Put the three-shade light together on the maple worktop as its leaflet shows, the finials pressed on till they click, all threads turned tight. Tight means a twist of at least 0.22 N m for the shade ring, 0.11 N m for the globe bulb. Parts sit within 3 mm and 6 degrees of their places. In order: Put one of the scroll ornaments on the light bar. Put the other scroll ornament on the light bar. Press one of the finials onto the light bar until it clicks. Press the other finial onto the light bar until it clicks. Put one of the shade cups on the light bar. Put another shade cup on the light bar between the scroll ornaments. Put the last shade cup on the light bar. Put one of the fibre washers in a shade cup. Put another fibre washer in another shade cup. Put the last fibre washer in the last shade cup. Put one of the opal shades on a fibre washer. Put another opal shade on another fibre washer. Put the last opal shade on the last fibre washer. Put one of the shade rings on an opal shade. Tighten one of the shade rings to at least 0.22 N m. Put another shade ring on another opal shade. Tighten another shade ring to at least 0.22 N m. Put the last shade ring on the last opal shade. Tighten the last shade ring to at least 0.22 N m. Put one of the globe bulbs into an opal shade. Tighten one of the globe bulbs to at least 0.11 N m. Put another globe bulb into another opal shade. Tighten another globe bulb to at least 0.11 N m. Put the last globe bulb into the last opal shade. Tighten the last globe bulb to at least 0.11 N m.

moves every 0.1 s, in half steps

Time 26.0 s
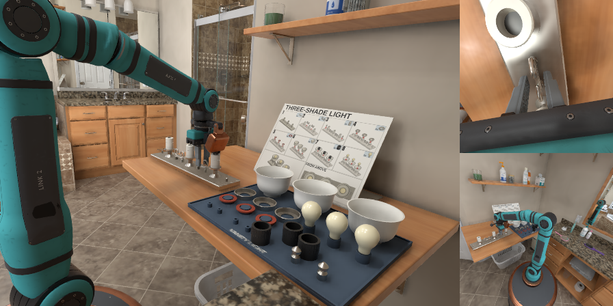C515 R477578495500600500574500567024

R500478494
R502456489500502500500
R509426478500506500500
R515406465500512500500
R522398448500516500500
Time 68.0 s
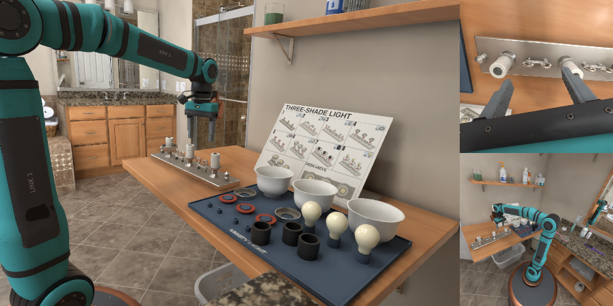C515 R476554491499600500411499546077

R551498435499454498500
R552498436499454498500
R552498435499452498500
R551500436500452500500
R551502435500454500500
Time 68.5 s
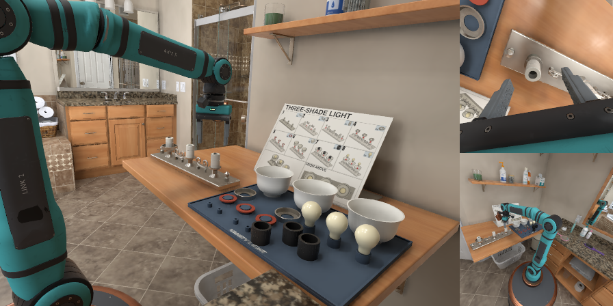C515 R488554478499600500401499512077

R551502436500454500500
R551504436500454498500
R551502437500454498500
R550502437498454498500
R551502436498454500500
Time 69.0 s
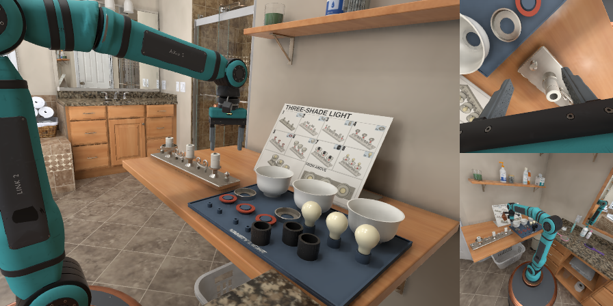C515 R499555464500600500403500477077

R551504437498454500500
R553504436500454500500
R552502436501452498500
R552502435501452498500
R551502437498454499500
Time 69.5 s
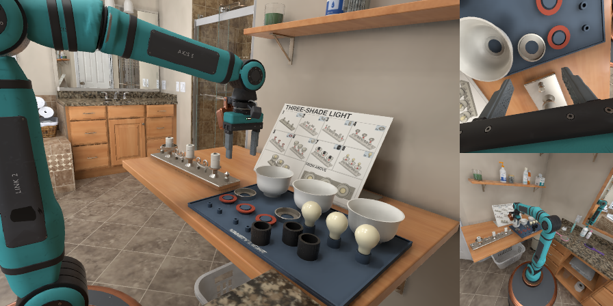C515 R511556451500600501417500444077

R551504437498454499500
R550504438498454499500
R550504437498454499500
R550502437499454499500
R552502438499454499500
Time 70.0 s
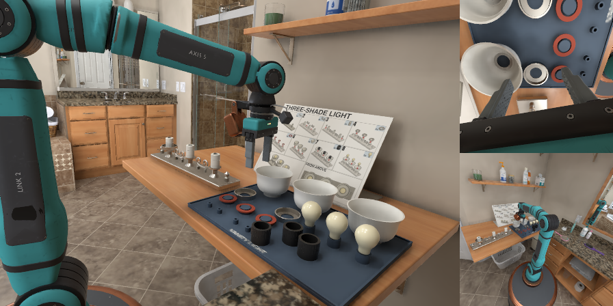C515 R522558437500600500441500419077

R552502437500454500500
R552506437500454500500
R551512436500454500500
R548524439499454498500
R547536440497456499500
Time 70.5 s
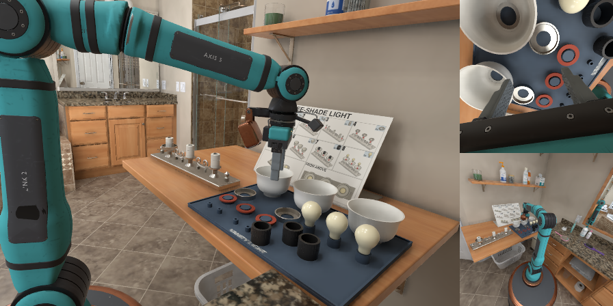C515 R533561424500600501473501404077

R542546447497462499500
R535546457498468499500
R525542469500476500500
R515532480500484500500
hold
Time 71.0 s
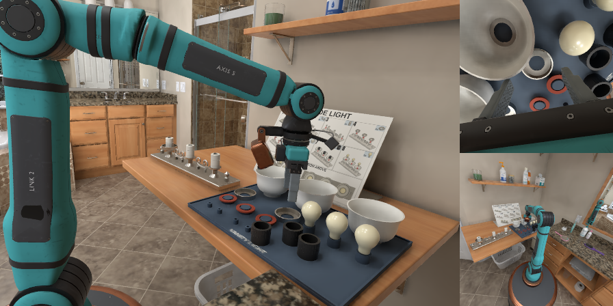C515 R540570416499600500493500400077

R502506496
hold
hold
R498498500
hold
R496498502
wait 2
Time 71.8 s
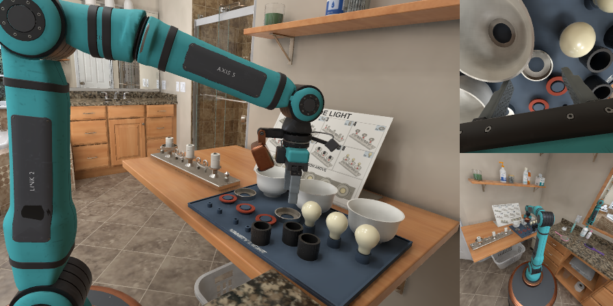C515 R540571416500600500494500400077

hold
R498514500
R498532500
R498550502
R498556500
R496554500
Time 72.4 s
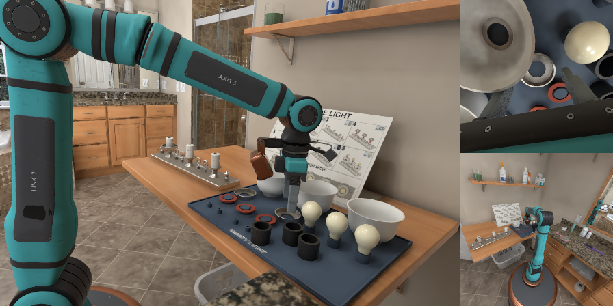C515 R540578416499600500494500400077

R498544500
R498532500
R498520500
R498510500
hold
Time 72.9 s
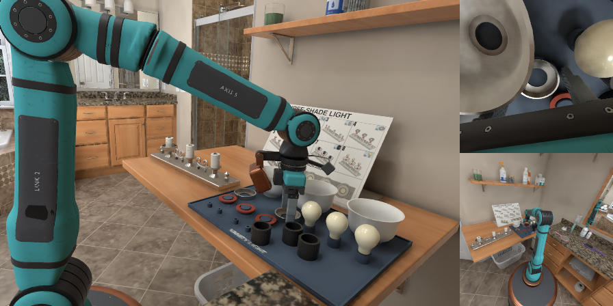C515 R540585416500600500494500400077

R498500500
R498498500500500498460
R498498498500500498460
R498498500500500500460
R498498500500500500490
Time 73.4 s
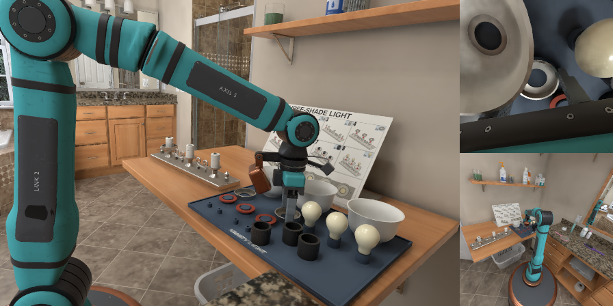C515 R540586416500600500494500400066

R500498500500500500490
R498498500500500500490
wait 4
R496480496
R492458495
R488426493
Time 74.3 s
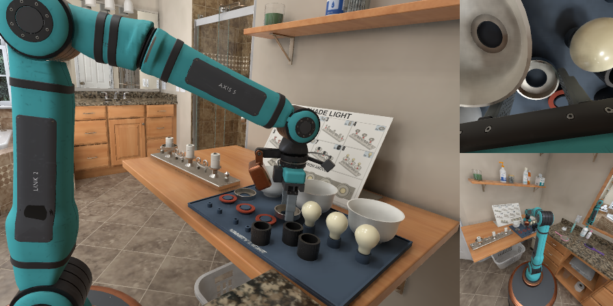C515 R539582416500600500494500400066

R484406495
R486398501
R485404509
R476424528
R463444544
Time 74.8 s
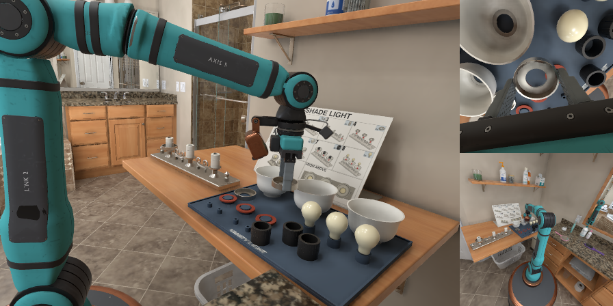C515 R535563418500600500494500400066

R444466568500502500500
R429478587
R420484598
R417488602502502500500
R415486604
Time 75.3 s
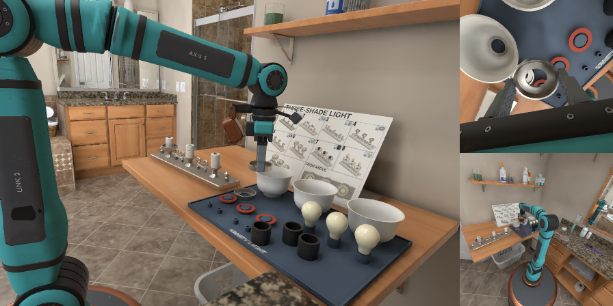C515 R520558437500600499492499400066

R416488605502502500500
R414488603502502502500
R414488603502502502500
R417488604502502502500
R417488604
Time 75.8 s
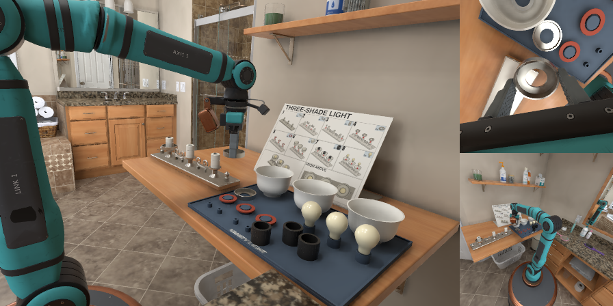C515 R502556460500600500490500400066

R415490604502502500500
R416492605
R414494605502504502500
R416496603
R415498604
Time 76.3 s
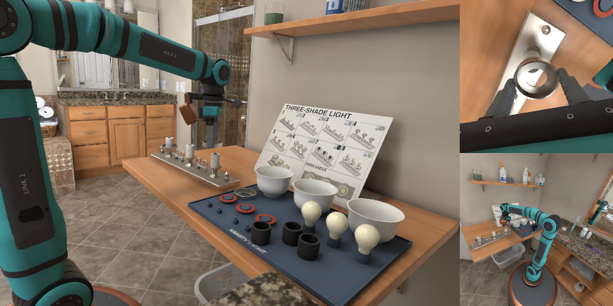C515 R484555482500600500488500401066

R415500604500502500500
R417502602
R421504598
R432508583502502502500
R444514567
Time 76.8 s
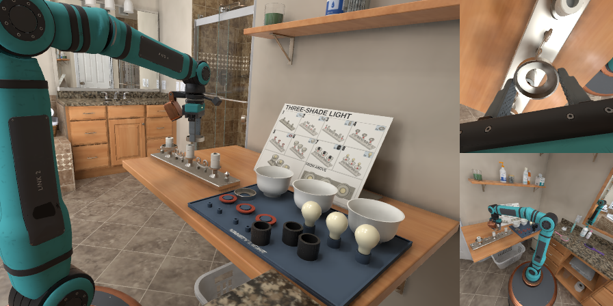C515 R468556503501600499487499401066

R460516547
R474514532
R486510516
hold
hold
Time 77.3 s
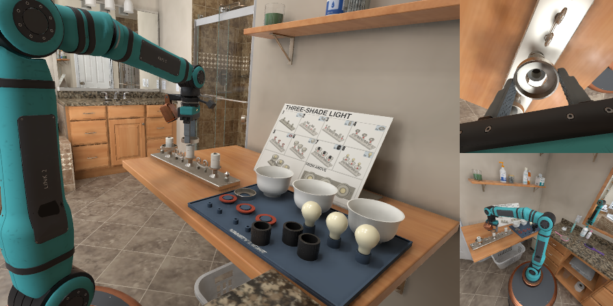C515 R463559509500600500487500401066

hold
hold
hold
R499496496
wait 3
R500508498
R500518498
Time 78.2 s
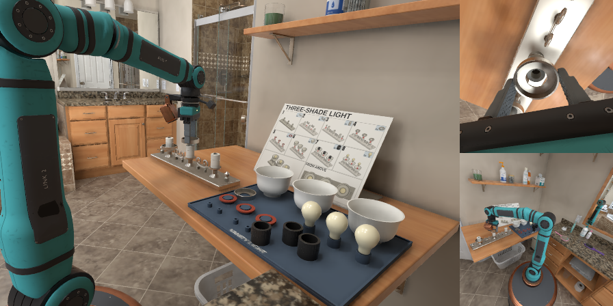C515 R464560509500600500487500401066

R500524498
R500518498
R497510496
hold
hold
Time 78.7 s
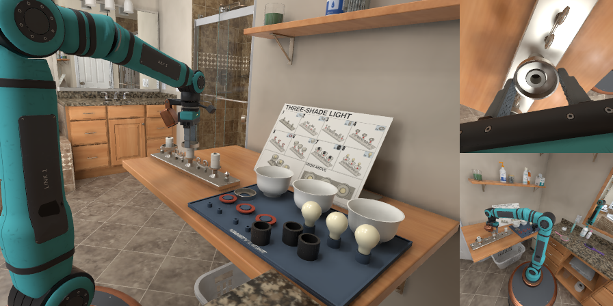C515 R464564509500600500487500401066

hold
hold
R500516498
R500534498
R500546498
R498546498
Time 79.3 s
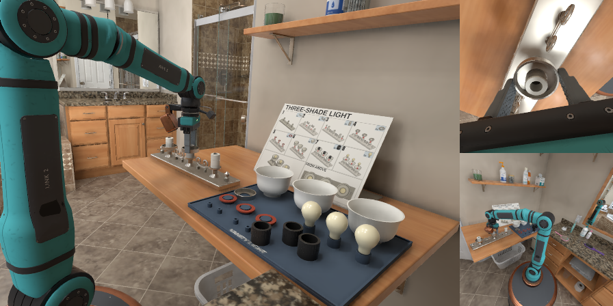C515 R464570509500600500487500401066

R498536498
R498526498
hold
R500504498
R500498498
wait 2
R500498498500500500511
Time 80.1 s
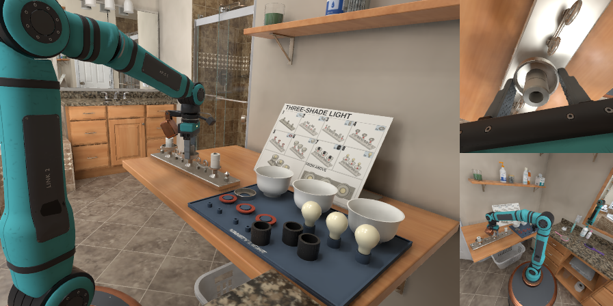C515 R464574509500600500487500401066

hold
hold
hold
hold
hold
R497486496
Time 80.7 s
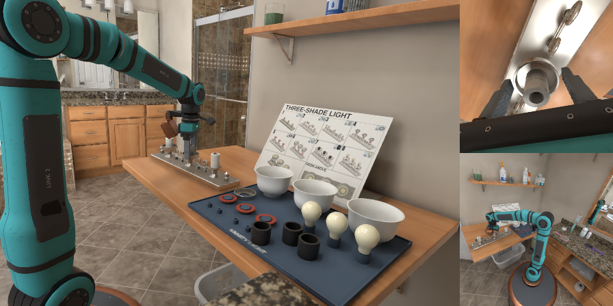C515 R464574509500600500487500401077

R499468496
R507440489
R517416478
R531408458500502500500
R546418437
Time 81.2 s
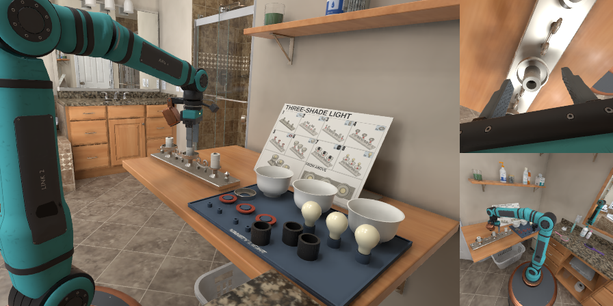C515 R467560504500600500486500401077

R562442419500504500500
R576466405
R582482397500504498500
R587492392500504498500
R586498390498504498500
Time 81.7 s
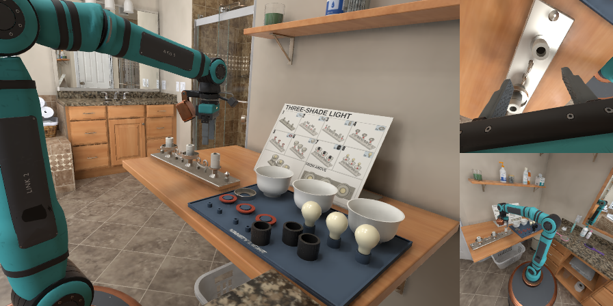C515 R484554484499600501484501401077

R588504391498504498500
R585514392498504498500
R583530394500504498500
R581544398498504498500
R578552402498504498500
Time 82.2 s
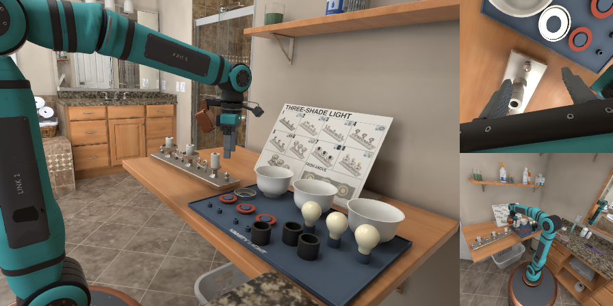C515 R503559461500600501481501402077

R571554411498504498500
R559552425
R543546442
R529536461500502498500
R516524476
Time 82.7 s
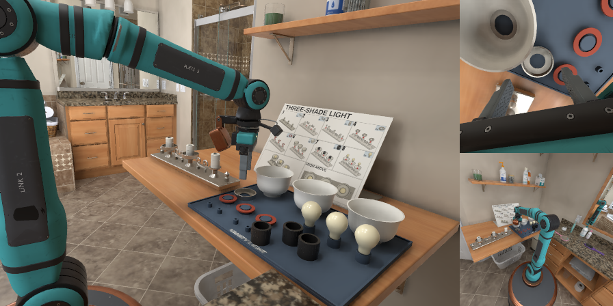C515 R513570448500600500479500402077

hold
hold
hold
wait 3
R498500500
hold
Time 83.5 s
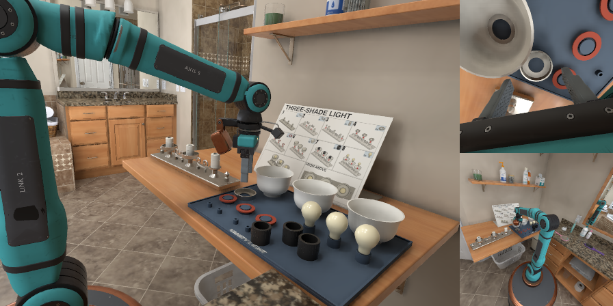C515 R514571447500600500479500402077

hold
hold
R498514500
R497532503
R497550503
R498556500
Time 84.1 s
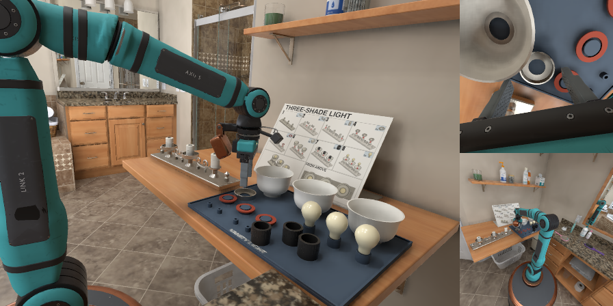C515 R514576448500600500479500402077

R498552498
R498544498
R498532498500500500500
R500522498
hold
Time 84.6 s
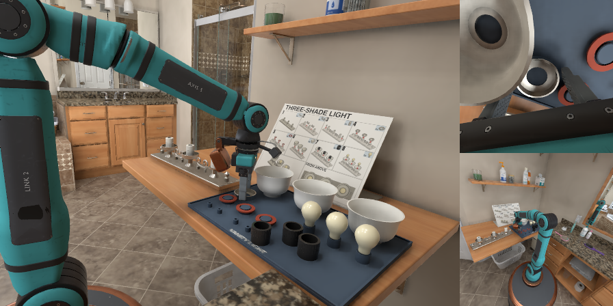C515 R514585448500600500479500402077

hold
R498500500
R498498500500500500460
R498498500500500500460
R498498498500500500460
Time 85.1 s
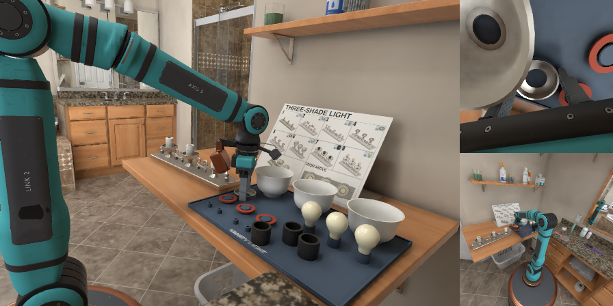C515 R514586448500600500479500402066

R498498498500500500490
R500498498500500500490
R500498500500500500490
hold
hold
R498498498
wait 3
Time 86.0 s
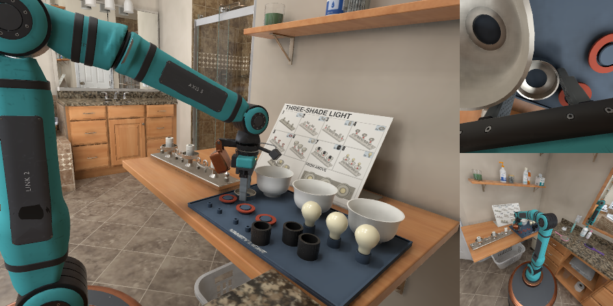C515 R514586448500600500479500402066

R493478497
R487456499
R476430511
R465414526
R454406551500502500500
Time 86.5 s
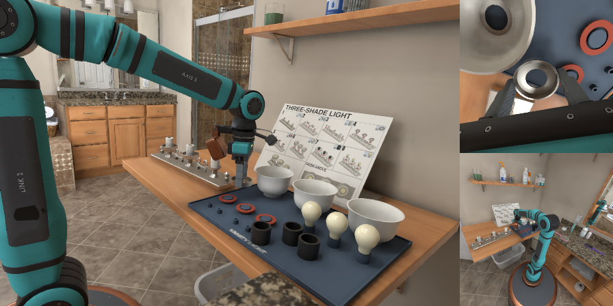C515 R510574450500600500479500402066

R447404569
R444406580
R441414585
R440434587
R440456589502502502500
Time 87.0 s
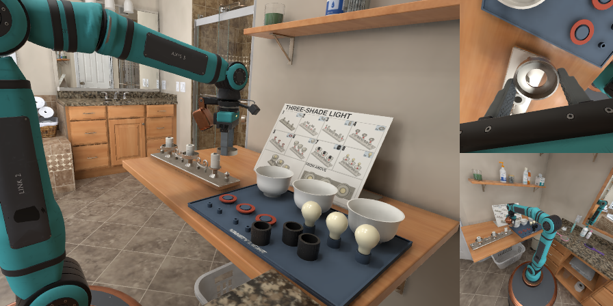C515 R497556468500600499478499402066

R445486582
R453510570
R465522551
R477522532
R487514515500500500500
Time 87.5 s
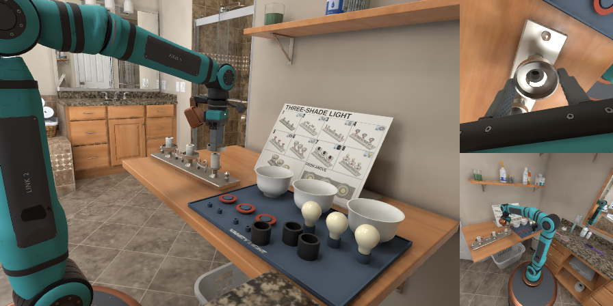C515 R489559481500600500477500403066

hold
hold
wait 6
R500508498
R500518498
R498524499
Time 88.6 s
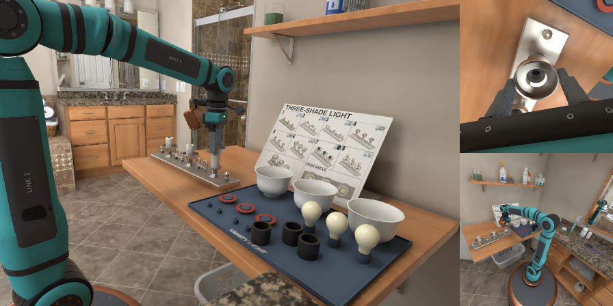C515 R489561481500600500477500403066

R498518500
R498510499
hold
hold
hold
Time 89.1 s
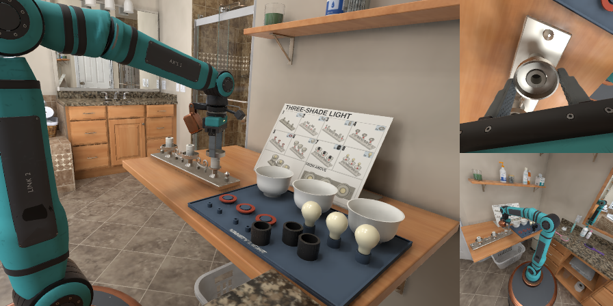C515 R489564481500600500477500403066

R500516498
R500534498
R500548498
R500546498
R498538499
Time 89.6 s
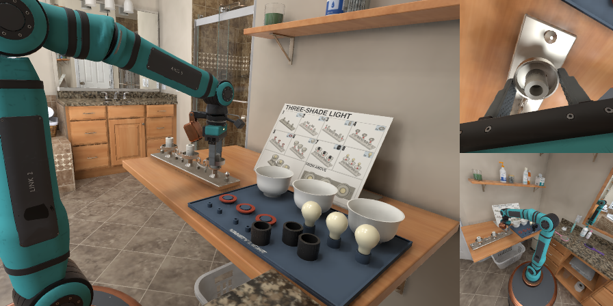C515 R489572481500600500477500403066

R498526499
hold
hold
R500498498
hold
hold
R500498498500500500511
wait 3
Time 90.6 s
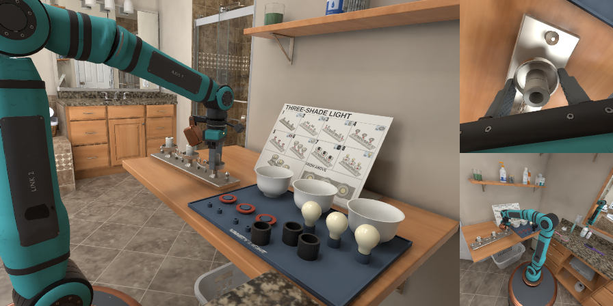C515 R489574481500600500477500403066

hold
hold
R498498499
hold
R498488499
R500470498
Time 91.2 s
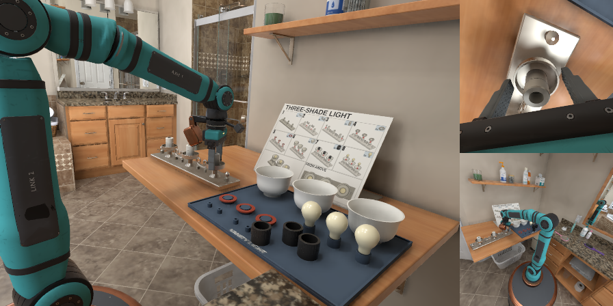C515 R489574481500600500477500403077

R500446492
R503424485
R507414468
R512418448500502500500
R518438426500502500485
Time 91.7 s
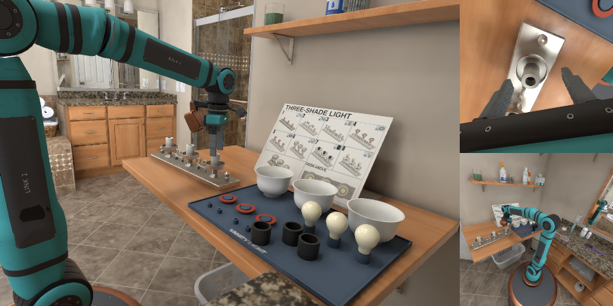C515 R490560477500600500477500403077

R523466406
R527496393
R530522386
R530540386
R529546390
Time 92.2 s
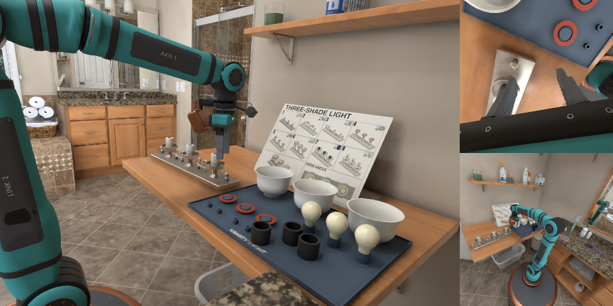C515 R496559455499600501476500403062

R525548401
R519546417
R514540439
R508530459
R505520476
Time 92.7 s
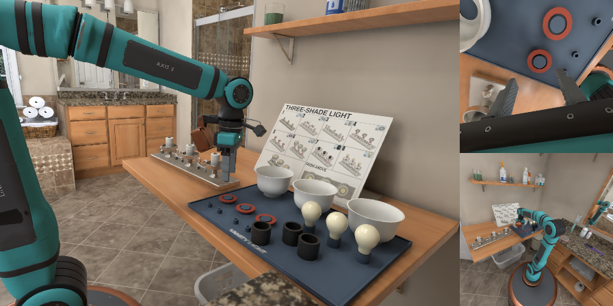C515 R501568438499600500476500403062

R501510487
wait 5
R498498500
hold
hold
R498514500
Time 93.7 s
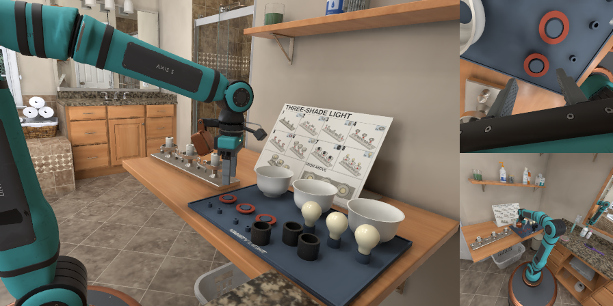C515 R501570437500600500476500403062

R498532500
R498550500
R498558499
R498554499
R498546499
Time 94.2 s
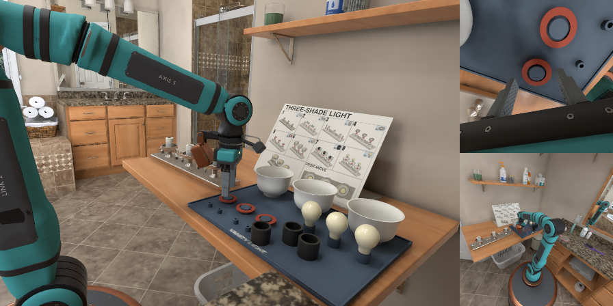C515 R501580437500600500476500403062

R498532500
R498522500
hold
hold
hold
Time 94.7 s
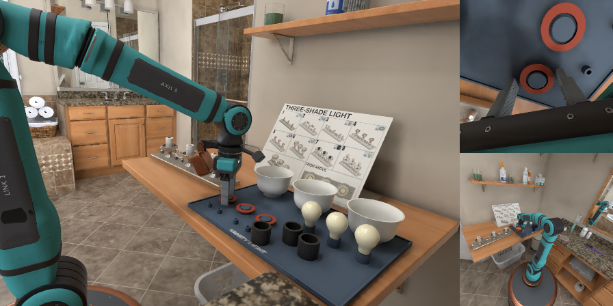C515 R501585437500600500476500403062

R498498499500500500460
R498498499500500500460
R500498498500500500460
R500498498502500500490
R500498500502502500490
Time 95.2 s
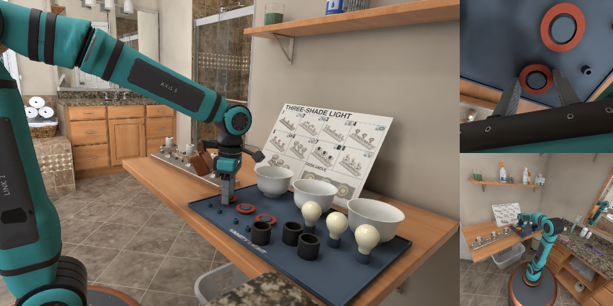C515 R501585437500600500476500403050

R498498500500502500490
hold
hold
hold
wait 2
R498478500
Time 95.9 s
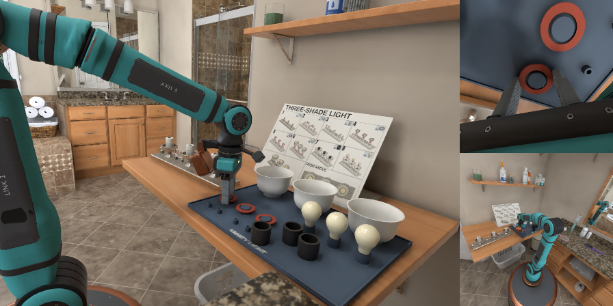C515 R501585437499600500475500403050

R495456503
R487434516
R477426533
R461424559
R446428580
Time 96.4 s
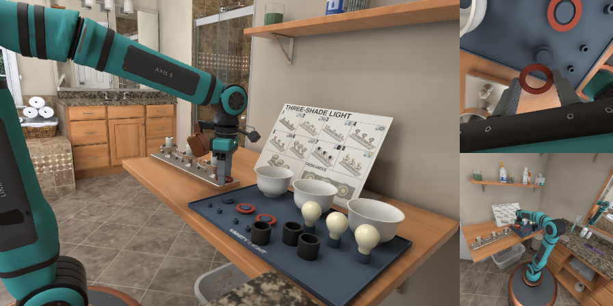C515 R497571444500600499475499403050

R437432594
R433436602
R432440606
R430446607
R429460609
